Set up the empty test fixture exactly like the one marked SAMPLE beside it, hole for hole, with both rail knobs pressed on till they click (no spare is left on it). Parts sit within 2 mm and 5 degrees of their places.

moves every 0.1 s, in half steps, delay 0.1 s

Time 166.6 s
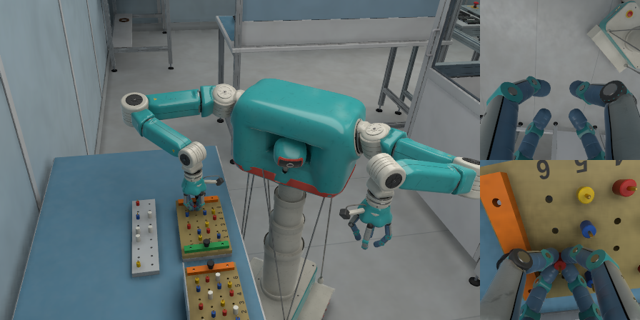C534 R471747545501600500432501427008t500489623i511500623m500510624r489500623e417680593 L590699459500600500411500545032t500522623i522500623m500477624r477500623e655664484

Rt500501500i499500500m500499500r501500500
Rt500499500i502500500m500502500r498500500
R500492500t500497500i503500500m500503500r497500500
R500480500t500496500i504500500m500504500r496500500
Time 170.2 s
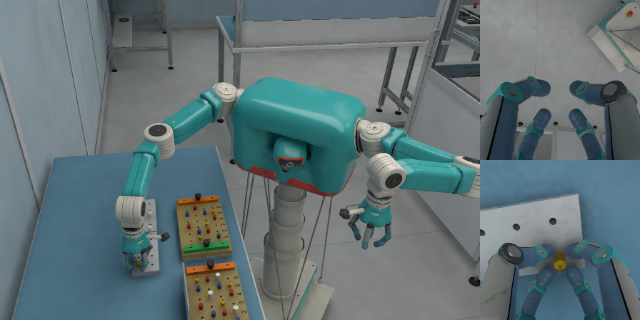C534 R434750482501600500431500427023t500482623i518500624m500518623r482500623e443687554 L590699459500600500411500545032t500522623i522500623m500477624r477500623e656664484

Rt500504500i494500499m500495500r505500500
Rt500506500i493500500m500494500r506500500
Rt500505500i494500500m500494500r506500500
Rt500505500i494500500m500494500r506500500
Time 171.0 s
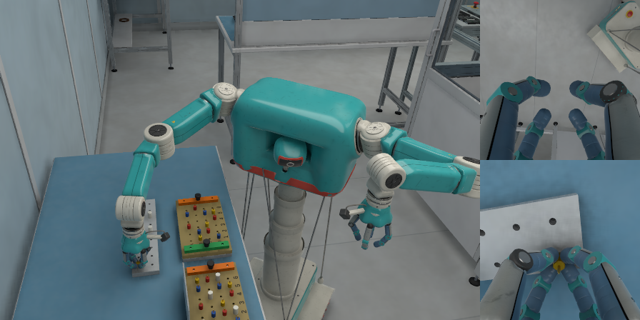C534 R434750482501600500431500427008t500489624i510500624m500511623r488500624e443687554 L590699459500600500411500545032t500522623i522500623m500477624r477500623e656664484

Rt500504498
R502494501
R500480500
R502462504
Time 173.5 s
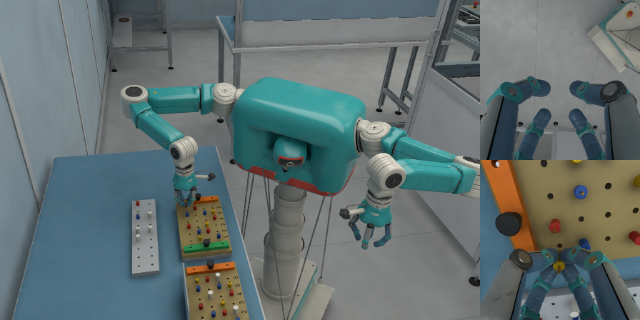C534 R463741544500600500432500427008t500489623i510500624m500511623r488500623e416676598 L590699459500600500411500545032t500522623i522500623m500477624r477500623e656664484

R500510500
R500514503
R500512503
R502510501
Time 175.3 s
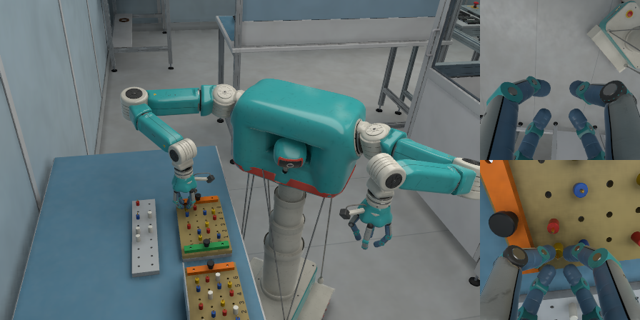C534 R461742543500600499432500427018t500484623i515500624m500515623r484500624e416677599 L590699459500600500411500545032t500522623i522500623m500477624r477500623e655665484

R412488482
R409496482
R417500484
R436502486
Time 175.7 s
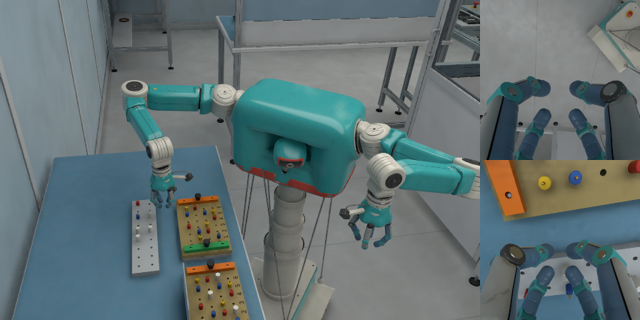C534 R443739539501600500432500427022t500482623i518500624m500517623r482500624e415674605 L590699459500600500411500545032t500522623i522500623m500477624r477500623e655665484

R456502490
R480500496
R494498501
hold
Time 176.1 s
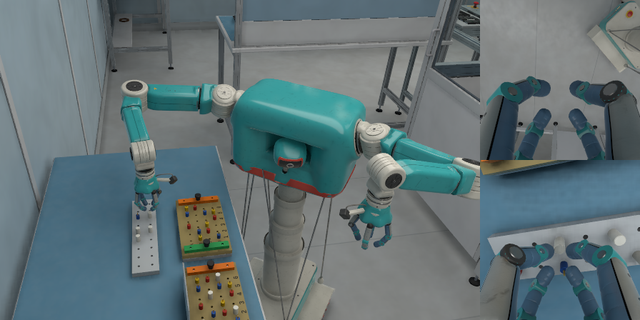C534 R433740537501600500432500427022t500482623i518500624m500517623r482500624e414674606 L590699459500600500411500545032t500522623i522500623m500477624r477500623e655665484

hold
R502512501
R500528503
R500532503
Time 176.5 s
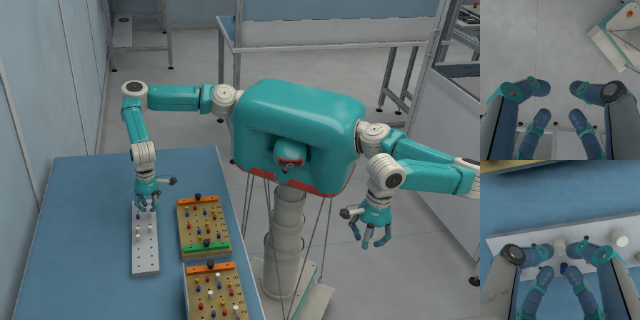C534 R433742537500600500432500427022t500482623i518500624m500517623r482500624e414675606 L590699459500600500411500545032t500522623i522500623m500477624r477500623e655665484

R502526501
R502518501
R500510500
hold
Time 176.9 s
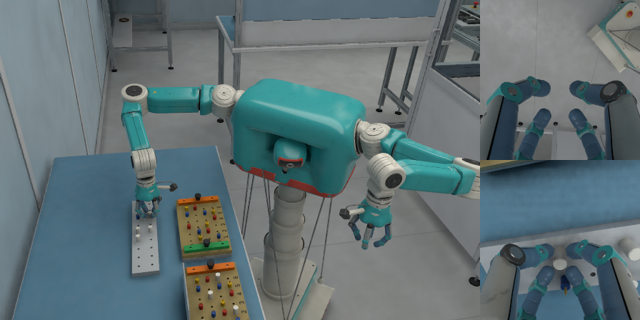C534 R433748537500600500432500427022t500482623i518500624m500517623r482500624e414678606 L590699459500600500411500545032t500522623i522500623m500477624r477500623e655665484

hold
Rt500505500i494500500m500495500r505500500
Rr506500500
Rt500506500i493500499m500494500r506500499
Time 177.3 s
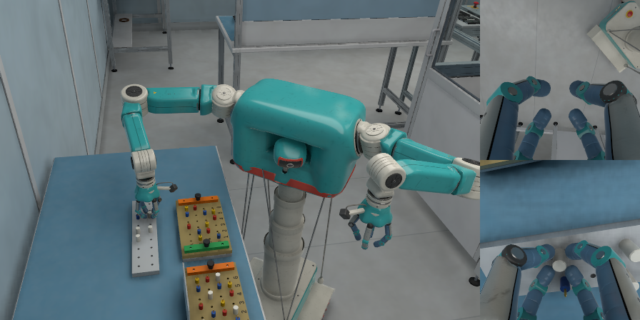C534 R433748537500600500432500427017t500485623i515500624m500516624r484500624e414678605 L590699459500600500411500545032t500522623i522500623m500477624r477500623e655665484

Rt500506500i493500499m500494500r507500499
Rt500502499i498500499m500494499r504500499
Rt500503498i494500497m500494497r506500497
Rt500504497i493500496m500494496r506500496
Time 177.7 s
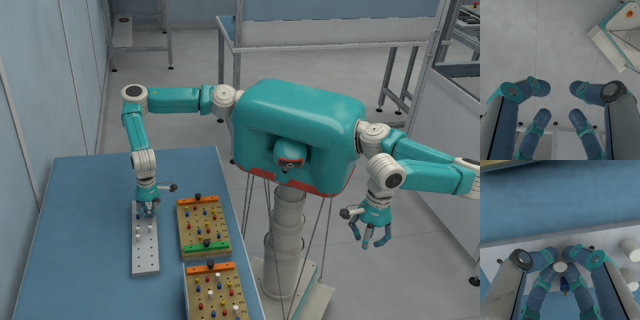C534 R433748537500600500432500427011t500488624i512500624m500512625r488500624e414678606 L590699459500600500411500545032t500522623i522500623m500477624r477500623e655665484

hold
hold
R502480501
R503460503
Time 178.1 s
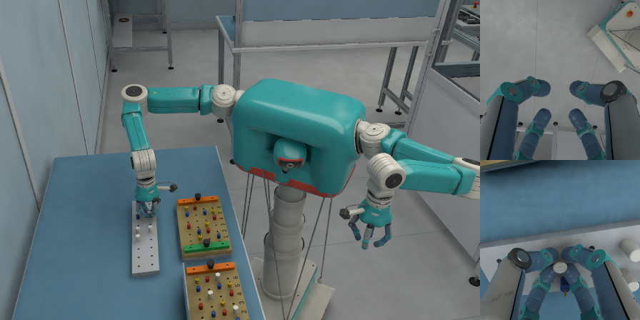C534 R433748537500600500432500427010t500488623i512500624m500512623r488500623e414678606 L590699459500600500411500545032t500522623i522500623m500477624r477500623e655665484

R510438503500494500500
R526428506500490500500e502466504
R555440512500488500500e504468495
R581460518500486500500
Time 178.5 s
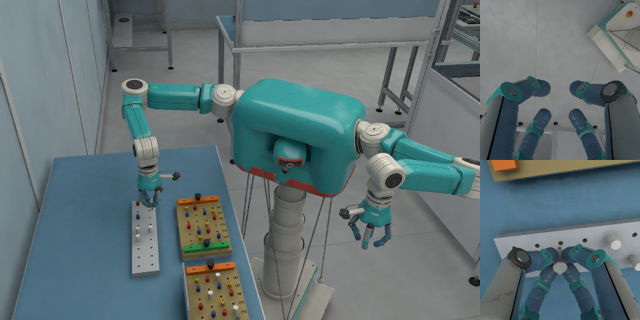C534 R437736538500600499435500424010t500488623i511500624m500512623r488500623e415673607 L590699459500600500411500545032t500522623i522500623m500477624r477500623e655665484

R596478522500486500500
R600488523500488500500
R602496524501488498500
R600500523501486498500
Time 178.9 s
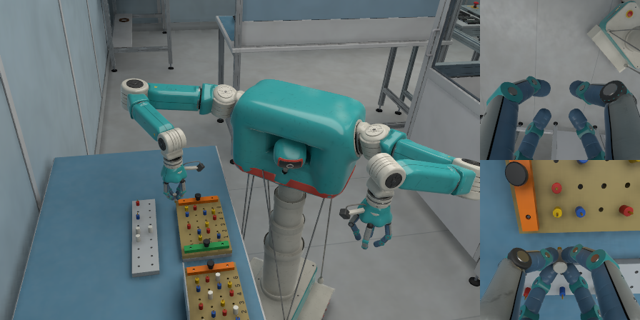C534 R458732542500600499443499418010t500488623i511500624m500512623r488500623e415671602 L590699459500600500411500545032t500522623i522500623m500477624r477500623e655665484

R592508521500486500500
R580518519498488499500
R554528513500492497500
R528530507501494498500
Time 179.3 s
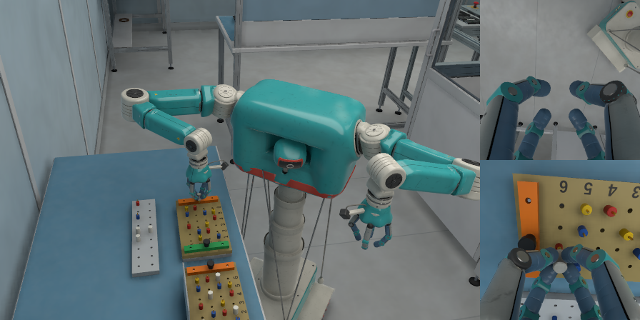C534 R476735546500600499451499413010t500488623i511500624m500512623r488500623e418674591 L590699459500600500411500545032t500522623i522500623m500477624r477500623e655665484

R511518506
hold
hold
R500496500
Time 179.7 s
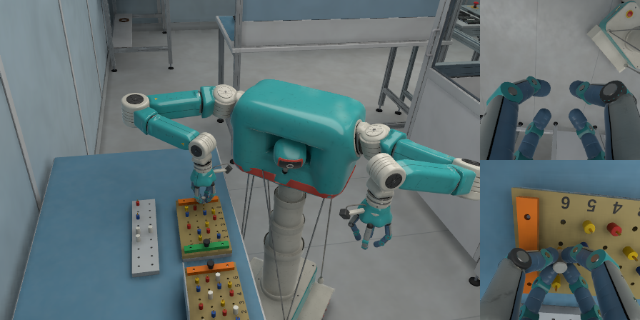C534 R478739547501600500453500412010t500488623i511500624m500512623r488500623e418678588 L590699459500600500411500545032t500522623i522500623m500477624r477500623e655665484

hold
hold
R500504500
R500510500r505500498
R502512501
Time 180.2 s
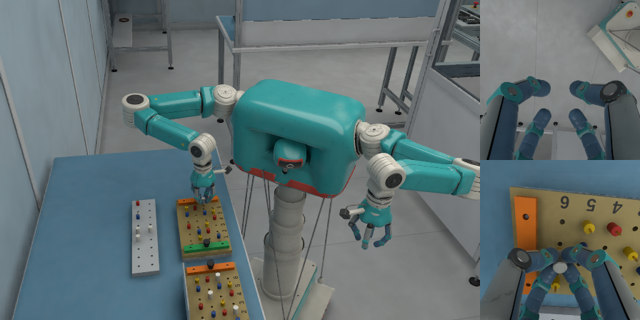C534 R478740547501600500453500412010t500488623i511500624m500512623r488500623e418678588 L590699459500600500411500545032t500522623i522500623m500477624r477500623e655665484

R502512501
R502512501
R500512500
R499512502
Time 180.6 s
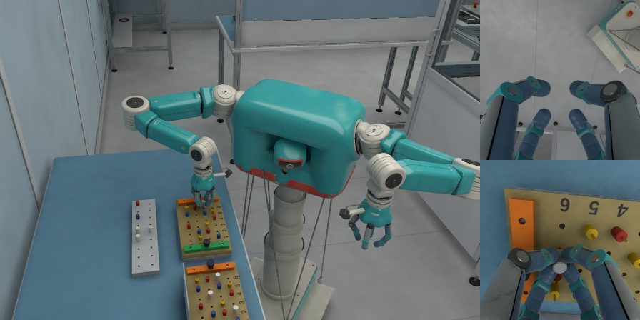C534 R478744547501600500453500412010t500488623i511500624m500512623r488500623e418681587 L590699459500600500411500545032t500522623i522500623m500477624r477500623e655665484

R500508503
R502502501
hold
hold
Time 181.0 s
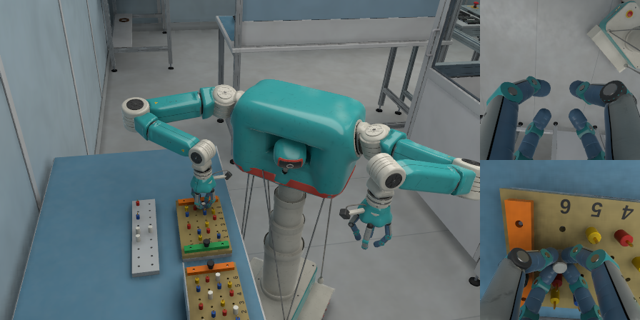C534 R478745547501600500453500412010t500488623i511500623m500512623r488500623e418682587 L590699459500600500411500545032t500522623i522500623m500477624r477500623e655665484

hold
R500498503t500502499i497500499m500497499r503500499
Rt500500499i499500500m500499500r501500500
Rt500498500i502500500m500502500r498500500
R500492500t500497500i503500500m500503500r497500500
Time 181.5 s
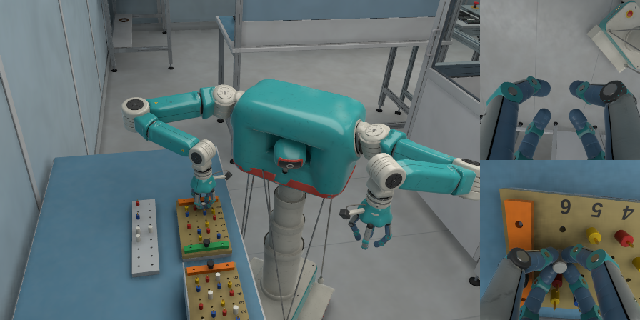C534 R478746547501600500453500412011t500488623i512500624m500512624r487500624e418682587 L590699459500600500411500545032t500522623i522500623m500477624r477500623e655665484

R500476500t500496500i504500499m500504499r496500499
R495460496t500496500i505500500m500504500r496500500
R470460480i504500500
R439468460m500502500
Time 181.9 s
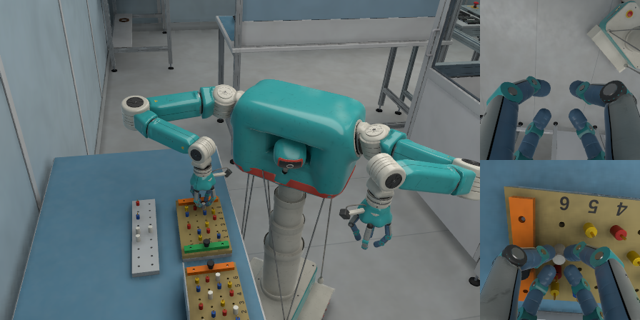C534 R478742546501600500453500412019t500483623i516500623m500516623r484500623e418680588 L590699459500600500411500545032t500522623i522500623m500477624r477500623e655665484

R418480448e492476525
R409492441
R406496438
R407498439
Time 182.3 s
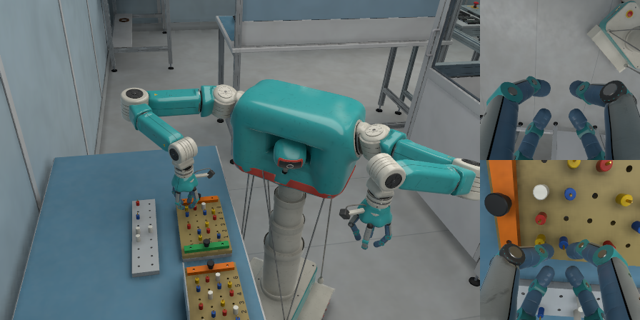C534 R462738536501600500453501412022t500482623i518500624m500518623r482500623e417675593 L590699459500600500411500545032t500522623i522500623m500477624r477500623e655665484

R412498443499500502500
R417500447
R438506459
R459510474
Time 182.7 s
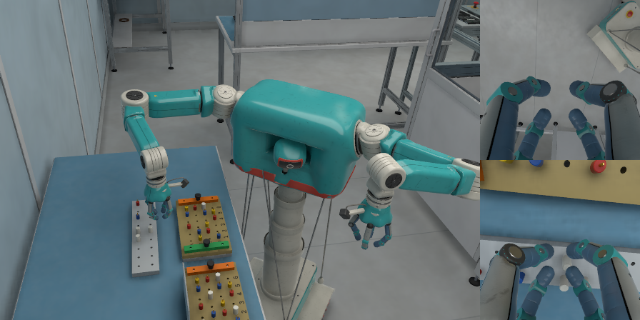C534 R442738523501600500453501412022t500482623i518500624m500518623r482500623e417677591 L590699459500600500411500545032t500522623i522500623m500477624r477500623e655665484

R479506488
R494500498
hold
hold
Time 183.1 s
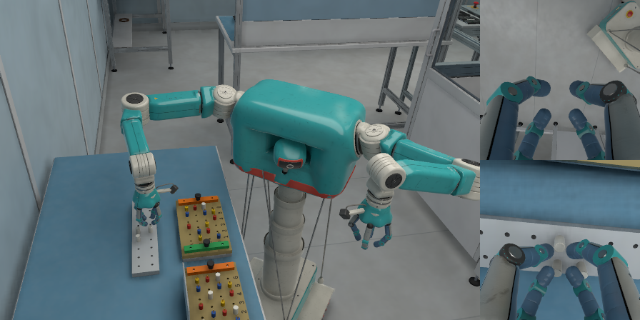C534 R436740519501600500453500412022t500482623i518500624m500518623r482500623e418678589 L590699459500600500411500545032t500522623i522500623m500477624r477500623e655665484

R502512501
R502528501
R502532501
R500526503
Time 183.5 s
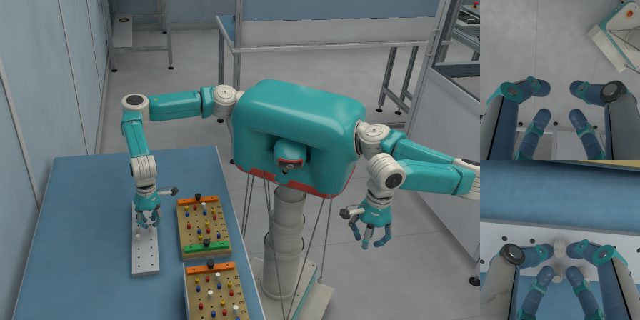C534 R436742519501600500453500412022t500482623i518500624m500518623r482500623e418680589 L590699459500600500411500545032t500522623i522500623m500477624r477500623e655665484

R502518501
R502510501
hold
hold
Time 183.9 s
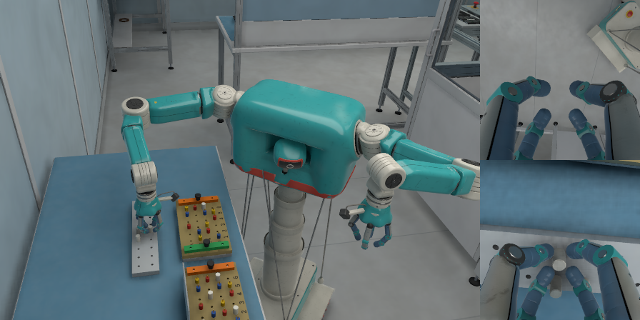C534 R436748519501600500453500412022t500482623i518500624m500518623r482500623e418682589 L590699459500600500411500545032t500522623i522500623m500477624r477500623e655665484

Rt500504500i495500500m500496500r505500500
Rt500505500i494500500m500495500
Rt500505500i494500500m500495500r506500500
Rt500505500i493500499m500495500r506500499
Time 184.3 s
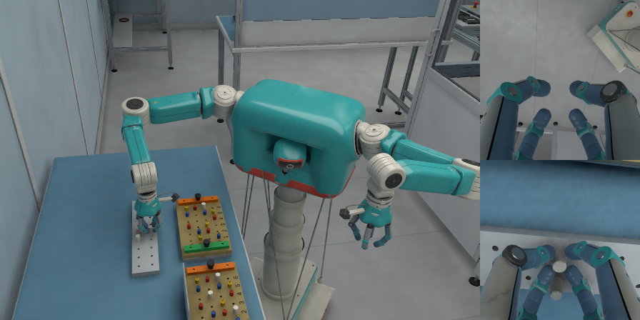C534 R436748519501600500453500412019t500484623i516500624m500516623r484500624e418682589 L590699459500600500411500545032t500522623i522500623m500477624r477500623e655665484

Rt500505500i493500499m500495500r506500499
Rt500501499i497500499m500498499r502500499
Rt500503497i493500496m500494496r507500496
hold
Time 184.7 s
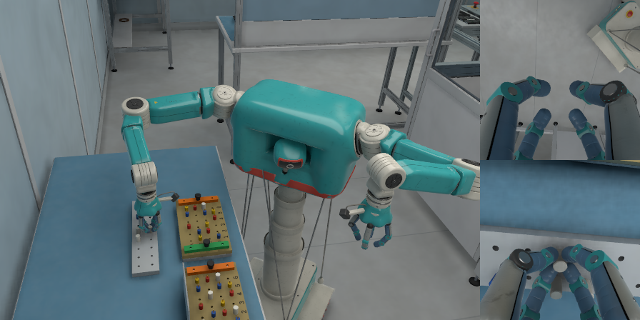C534 R436748519501600500453500412011t500488624i512500625m500513624r488500624e418682589 L590699459500600500411500545032t500522623i522500623m500477624r477500623e655665484

Rm500495497r506500497
Ri494500497
hold
hold
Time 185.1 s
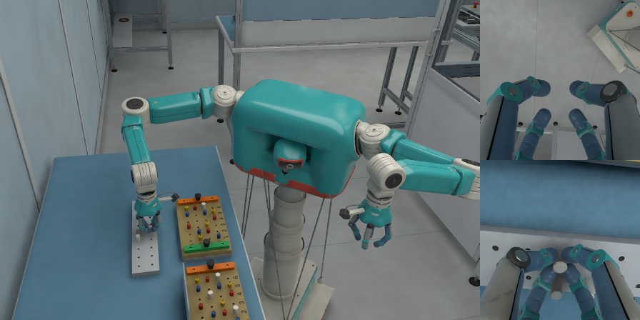C534 R436748519501600500453500412011t500488623i512500624m500512623r488500623e418682589 L590699459500600500411500545032t500522623i522500623m500477624r477500623e655665484

R500482500
R503466503e500478500
R521454507
R543450514
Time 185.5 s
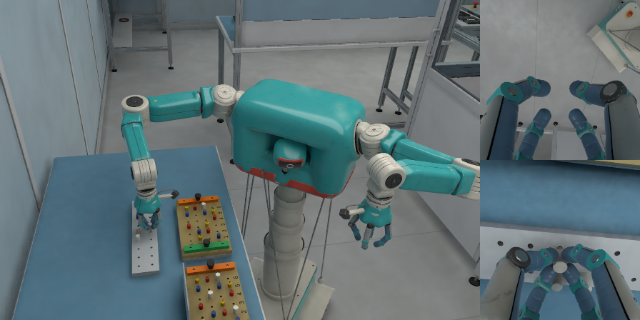C534 R437745519501600500453500412011t500488623i512500624m500512623r488500623e418680589 L590699459500600500411500545032t500522623i522500623m500477624r477500623e655665484

R567464522
R584480527
R592490529
R592494529
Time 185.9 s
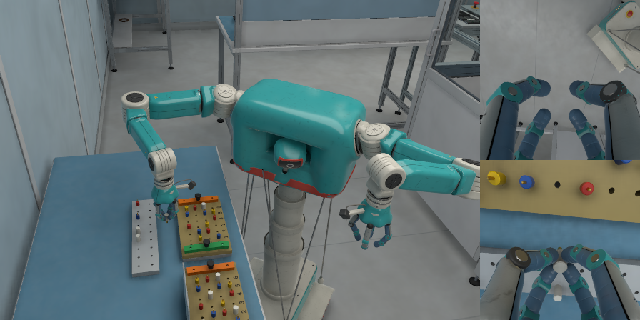C534 R452738524500600500453500412011t500488623i512500624m500512623r488500623e418677589 L590699459500600500411500545032t500522623i522500623m500477624r477500623e655665484

R586496527
R578498525
R559500520
R540502515
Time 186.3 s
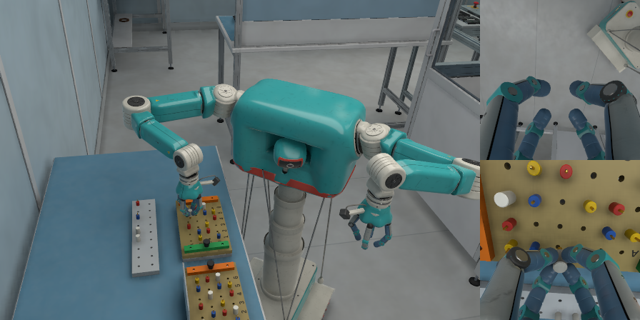C534 R470738530500600500453500412011t500488623i512500624m500512623r488500623e420678583 L590699459500600500411500545032t500522623i522500623m500477624r477500623e655665484

R521502507
R507498504
hold
hold
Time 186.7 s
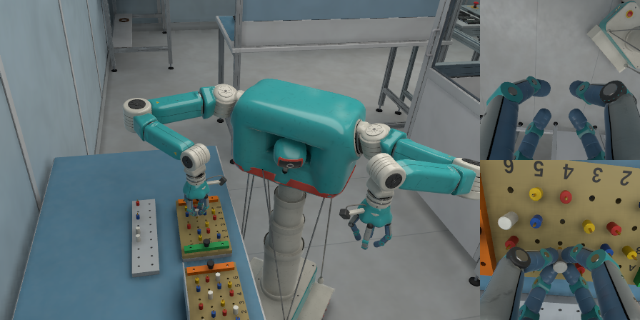C534 R474739531500600500453500412011t500488623i512500624m500512623r488500623e421679581 L590699459500600500411500545032t500522623i522500623m500477624r477500623e655665484

R500504500
R500510500
R502512501
R502512501
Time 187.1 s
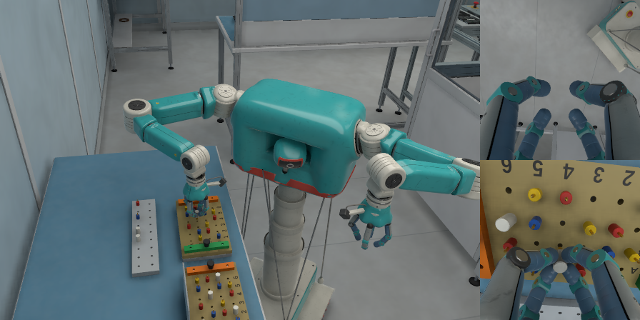C534 R474740531501600500453500412011t500488623i512500624m500512623r488500623e421680581 L590699459500600500411500545032t500522623i522500623m500477624r477500623e655665484

R502512501e501504498
R500512503
R499510502
R502508501
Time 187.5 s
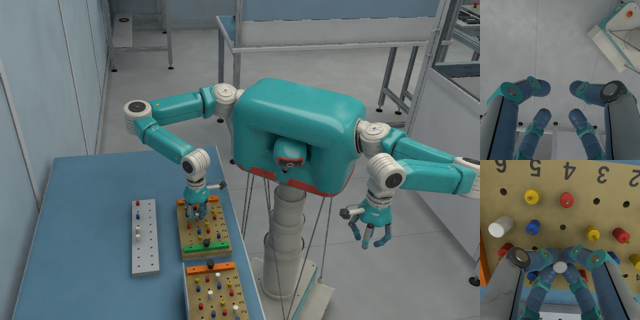C534 R474744531501600500453500412010t500488623i512500624m500512623r488500623e421681580 L590699459500600500411500545032t500522623i522500623m500477624r477500623e655664484

R502504501
hold
hold
hold
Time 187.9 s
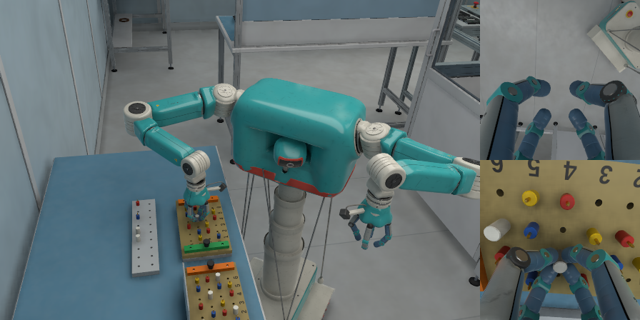C534 R474746531501600500453500412010t500488623i512500624m500512623r488500623e421682580 L590699459500600500411500545032t500522623i522500623m500477624r477500623e655665484

Rt500501499i496500498m500498499r503500498
Rt500501500i499500500m500499500r501500500
Rt500499500i502500500m500501500r499500500
R500492500t500497500i503500500m500503500r497500500
R500476500t500496500i504500500m500504500r496500500
